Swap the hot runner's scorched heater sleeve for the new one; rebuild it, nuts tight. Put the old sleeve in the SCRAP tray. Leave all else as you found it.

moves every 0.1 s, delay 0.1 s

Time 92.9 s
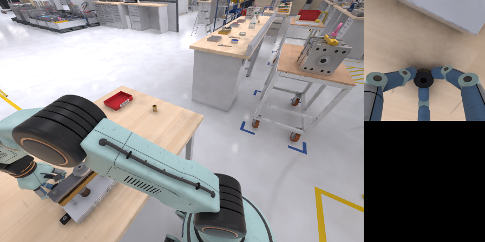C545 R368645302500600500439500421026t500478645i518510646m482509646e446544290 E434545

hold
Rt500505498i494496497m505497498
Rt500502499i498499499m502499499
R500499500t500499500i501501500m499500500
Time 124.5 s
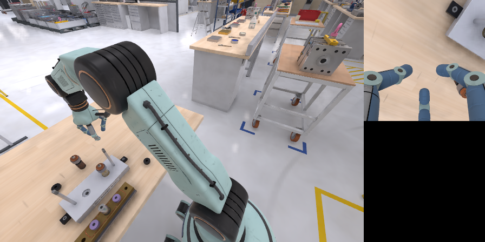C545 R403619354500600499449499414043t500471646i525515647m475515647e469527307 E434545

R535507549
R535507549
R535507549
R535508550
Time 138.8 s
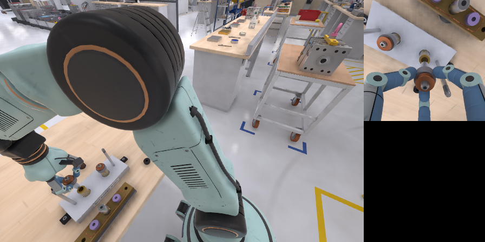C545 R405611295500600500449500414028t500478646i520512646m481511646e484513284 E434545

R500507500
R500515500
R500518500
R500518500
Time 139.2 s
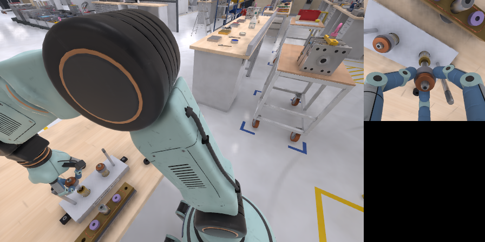C545 R405616295500600500449500414028t500478646i520512646m481511646e482513284 E434545

R500518500
R500519501
R500515501
R500512500
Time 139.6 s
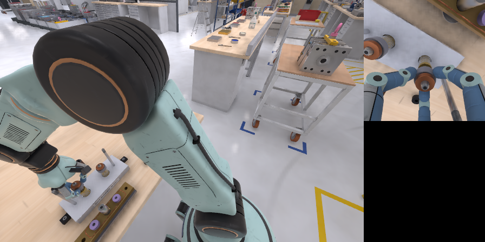C545 R405624295500600500449500414028t500478646i520512646m481511646e478515285 E434545

R500510499
R500508500
R500505500
hold
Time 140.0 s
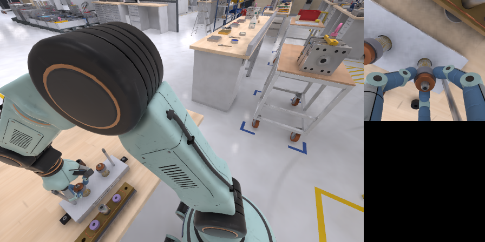C545 R405628295500600500449500414028t500479646i520512646m481511646e476516285 E434545

hold
R500501500t500508497i490494496m510495496
Rt500501500i499500500m501500500
R500500500t500498500i502501500m498501500
R500499500t500496500i503502500m497502500
R501494500t500489500i509505500m491505500
R501487500t500477500i520511500m479512500
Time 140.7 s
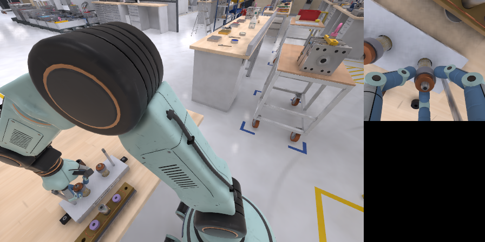C545 R405627295500600500449500414033t500476646i522514646m479512646e477516285 E434545

R500478500t500471500i525513500m475515500
R500469499t500479500i519510500m481511500
R500464499502500498500
R500460500503500497500
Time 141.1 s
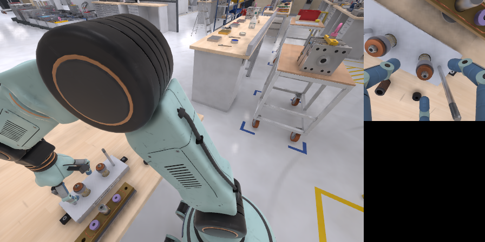C545 R405616295500600500449500414091t500446646i546527647m454527647e482513284 E434545

R501458499504502497500
R505461496504506497500
R516472489504518497500
R527485484503530497500
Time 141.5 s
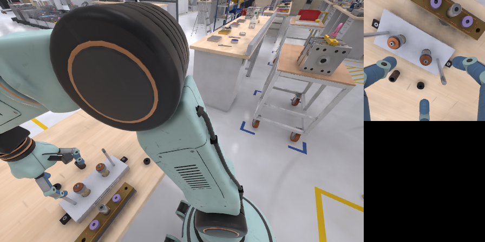C545 R407599294504600506443508419095t500445646i548528646m452528647e488511282 E434545

R532495481503535496500
R533499481502537495500
R530505483502538495500
R527511484501538495500
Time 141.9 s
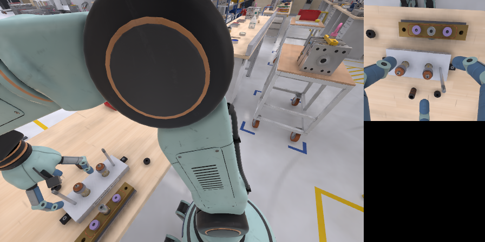C545 R421597286513599506410514459095t500445646i548528646m452528647e496508281 E434545

R522520487500538495500
R516528491500537495500
R512534494499538496500
R508537496499536499500
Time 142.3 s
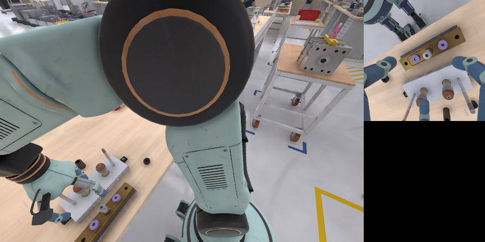C545 R429605281520598499402520506095t500445646i548528646m452528647e495508281 E434545

R505535498500528500500
R502530499500518500500
R500523500500509500500
R500515500
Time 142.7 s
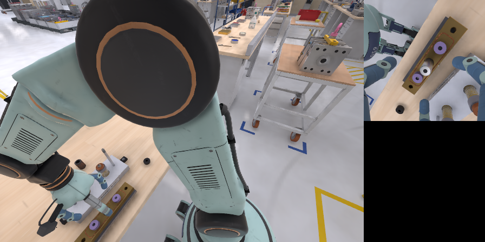C545 R432621280520598490415522547095t500445646i548528646m452528647e490510282 E434545

R500507500
hold
hold
hold
R499511501500501500500
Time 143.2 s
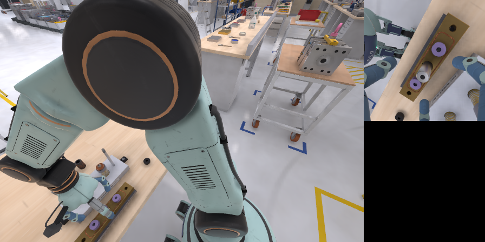C545 R432624280519598490415522548095t500445646i548528646m452528647e489510282 E434545

R497523502
R497532502
R499535501
R502528499
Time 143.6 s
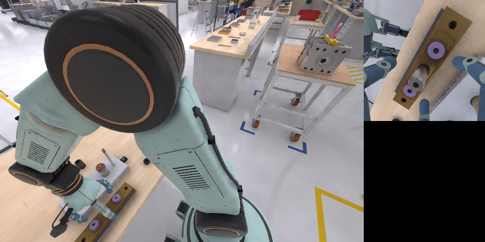C545 R431635280520597489416522549095t500445646i548528646m452528647e480514283 E434545

R504517498
R503508498
hold
hold
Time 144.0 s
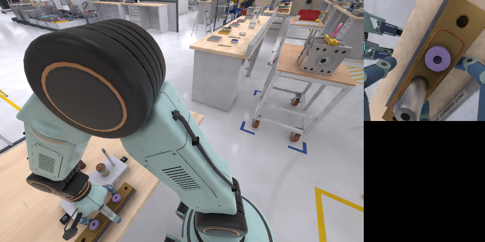C545 R432641280519598489415522549095t500445646i548528646m452528647e478515284 E434545

hold
Rt500523500i494497500m506497500
Rt500521504
Rt500529498i495497500
Rt500535488
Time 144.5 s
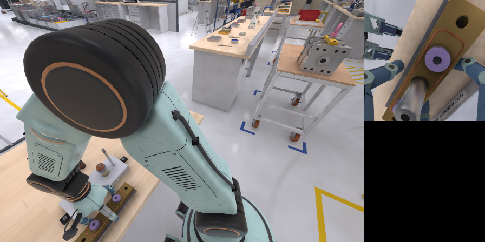C545 R432641280519598489415522549078t500461648i544526646m456526647e478515283 E434545

Rt500538481m501499500
Rt500538476i498497500m501496500
Rt500537473i497490500m502489500
Rt500535472i496481501m503480500
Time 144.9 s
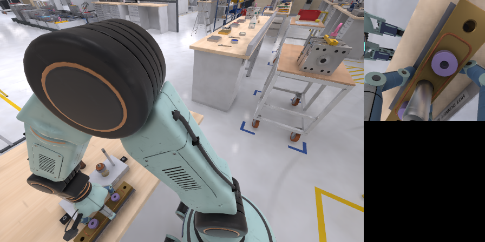C545 R432641279519598489415522549070t500480644i543534646m457533646e478515284 E434545

Rt500534472i494474500m505474499
Rt500533473i489471499m510472498
Ri486469496m514470496
hold
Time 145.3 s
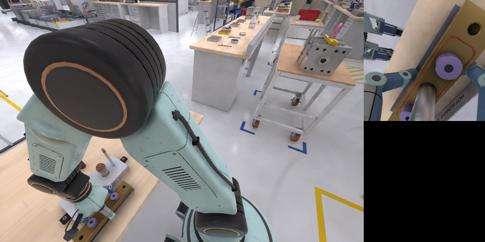C545 R432641280519598489415522549068t500481643i542533647m457533646e478515283 E434545

R499498501
R499493501
R499487501
R499477500
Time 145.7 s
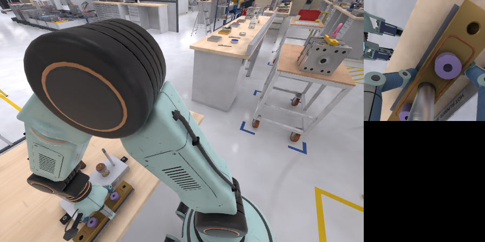C545 R432641280519598489415522549067t500480643i541532647m458532646e478515283 E434545

R500467500500500501500
R499449502501500503500
R498439504502500504500
R495438507502500504500
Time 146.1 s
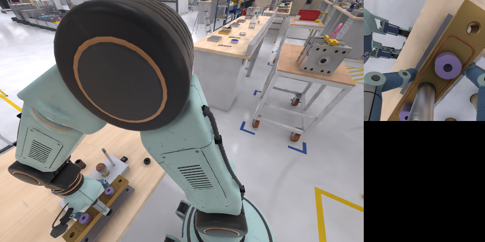C545 R432625280517598490415520549067t500480643i541533647m458532646e487511283 E434545

R491442511502500504500
R486445517502500504500
R482449523502500504500
R476464531502501502500
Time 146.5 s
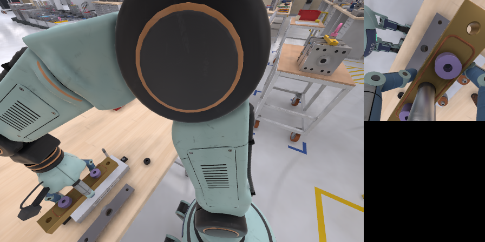C545 R426600287511599493414513549067t500480643i541532647m459532646e500507282 E434545

R471479537
R471498536
R476509531
R487515517
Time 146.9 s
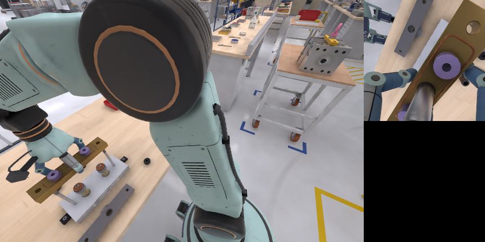C545 R415598301511599494414512550063t500480643i538531647m461531646e491510284 E434545

R496517505
R500509499
R501500499
hold
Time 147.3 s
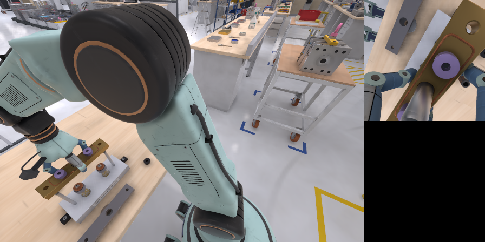C545 R413605304510599494414512550063t500480643i538531647m461531646e485512286 E434545

hold
hold
hold
R501494499
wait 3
R499494502496501494500
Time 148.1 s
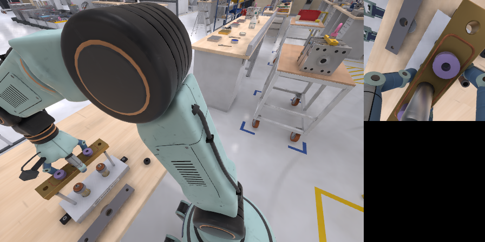C545 R413605303510599494414512550063t500480643i538531647m461531646e485512286 E434545

R497494503492501489500
R497496503494501492500
R499496501498500497500
hold
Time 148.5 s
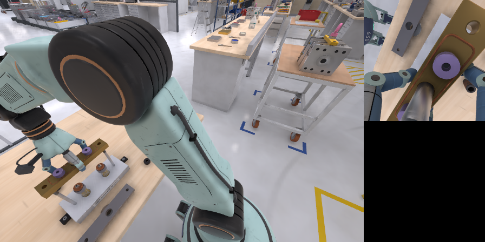C545 R412605304521597486417525550063t500480643i538531647m461531646e479516289 E434545

hold
hold
hold
hold
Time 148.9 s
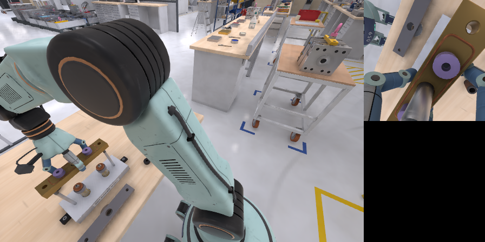C545 R412605304522597486417526550063t500480643i538531647m461531646e478516289 E434545

hold
R500496500
R500498500501500501500
R501499500501499502500
R501500500
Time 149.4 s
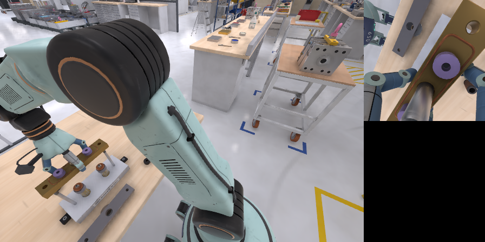C545 R412606304521597487417525550063t500480643i538531647m461531646e478516289 E434545

R500500500
R500500500
R500499500
R500498500
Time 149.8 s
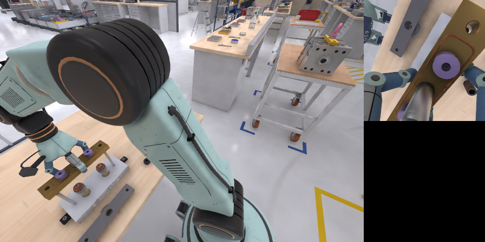C545 R412608304520597487416524549063t500480643i538531647m461531646e478516289 E434545

R500498500
R500498500
R501498500
R501498500
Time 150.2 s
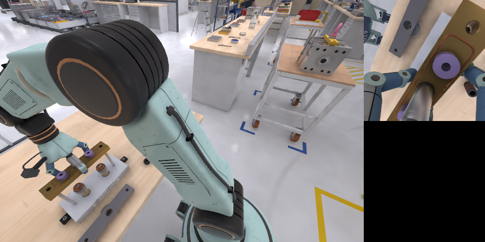C545 R412609304520597487416524549063t500480643i538531647m461531646e478517289 E434545

R500499500
R500500500
R500500500
R500499500
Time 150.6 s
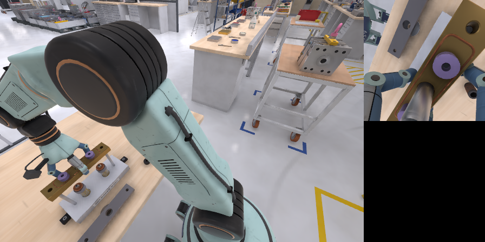C545 R412611304520597487416524549063t500480643i538531647m461531646e477517289 E434545

R500498500
hold
hold
hold
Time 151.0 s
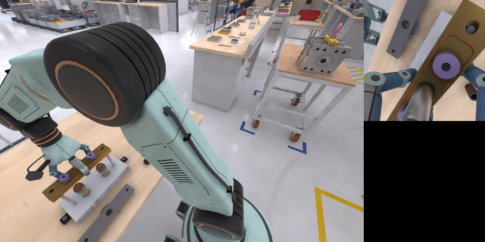C545 R412612304520597487416524549063t500480643i538531647m461531646e476517289 E434545

R501494500501500501500
R503495498502500503500
R503496497503500504500
R503498498i506490500m495491501
R503499498i509484499m492485500
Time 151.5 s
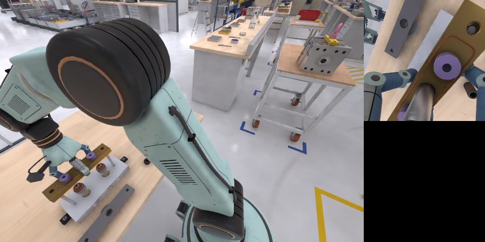C545 R413613303517598490416520550063t500481642i538532647m461531646e479516288 E434545

R502498499m492482500
R501496501i504479498m497479499
Ri500477498m501477498
R501497502i496475497m505475497
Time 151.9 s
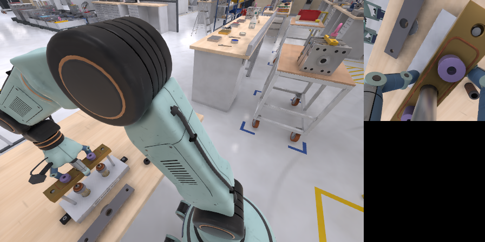C545 R413614303517598490415520550067t500484641i540536646m459536646e479516289 E434545

hold
R500496501
R499497501499500499500
R498498501498500497500
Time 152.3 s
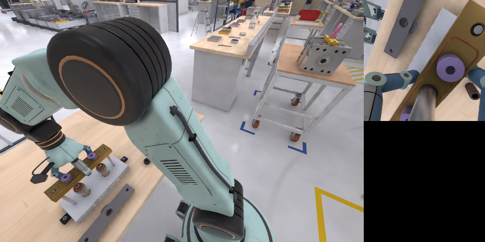C545 R413614304517598490416520550065t500483641i539535645m461535645e479516289 E434545

R497500501498500497500
R498501501499500498500
R498501501
R498501501
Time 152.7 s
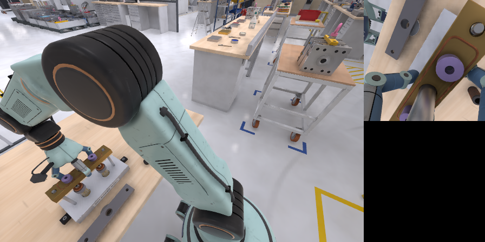C545 R413616304522597487417525549065t500483641i539535645m461534645e474518290 E434545

R498501501
R498501501
R498501501
R498501501
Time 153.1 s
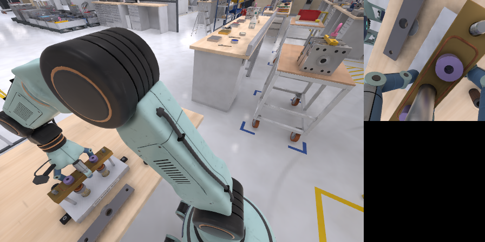C545 R413618304522597487417525549064t500483641i539534644m461534645e474519290 E434545

R499501501
R499501501
R498501501
R498501501
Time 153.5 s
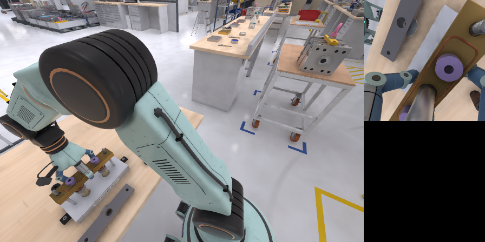C545 R413621304522597487417525549064t500483641i539534644m461534645e473520291 E434545

R499501501
R499501501
R498501501
R498501501
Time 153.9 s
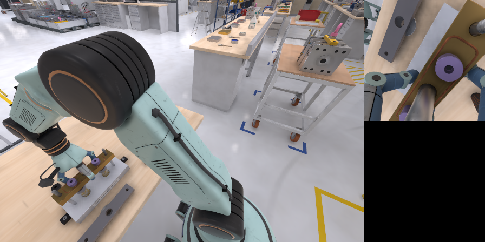C545 R413624304522597487417525549064t500483641i539534644m461534645e471520291 E434545

hold
R499497501
hold
hold
R499501501499500500500t500521486i502494501m498494501
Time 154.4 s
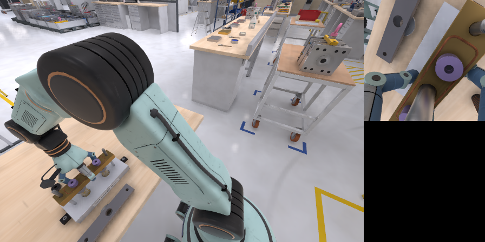C545 R413625304522597487417525549064t500483641i539534644m461533645e471520291 E434545

Rt500504498i500499500m500499500
R499500501t500498500i501501500m499501500
R498500501t500496500i503501500m497501500
R495499503t500488502i508501501m492501501
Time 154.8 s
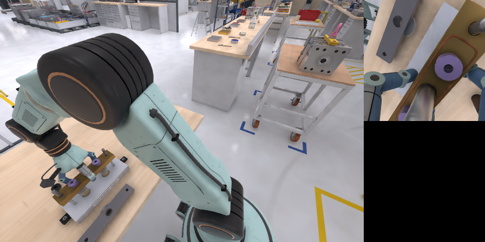C545 R412625304522597487417525549069t500478642i540536644m460535645e471521291 E434545

R493496505t500466503i517502501m484502501
R494486504t500460502i512498501m488499501
R497474502501500500500t500476502i505495501m496496501
R499458500502500503500t500495501i497493501m503494501
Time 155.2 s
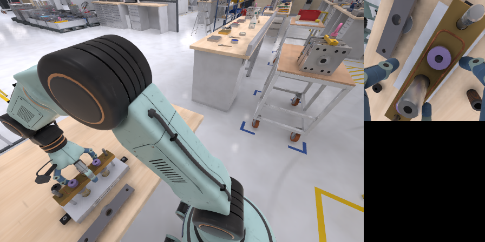C545 R410618306522597487417525549109t500440646i554534646m446534646e472520291 E434545

R503449497503500506500i494494501m505494500
R512450487504500507500
R522462476505500507500
R530479465505500507500i499499500
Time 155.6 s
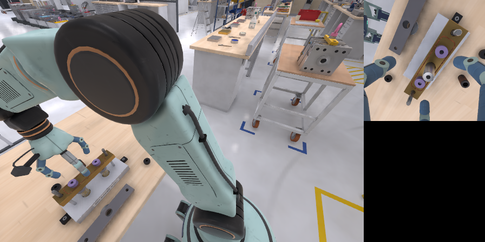C545 R413600302513599492415515550097t500444647i549529647m451529646e482514287 E434545

R536495458504500507500
R536513459503500507500
R531528465503500506500
R522543475502500503500
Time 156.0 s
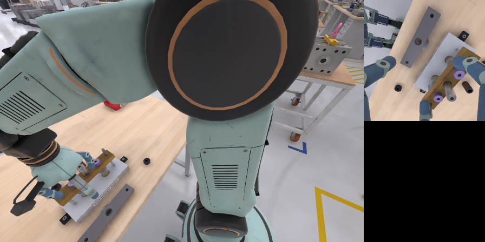C545 R429603284501600500414501551097t500444647i548528647m451529646e507506281 E434545

R512553485
R505556493
R502553497
R501541499
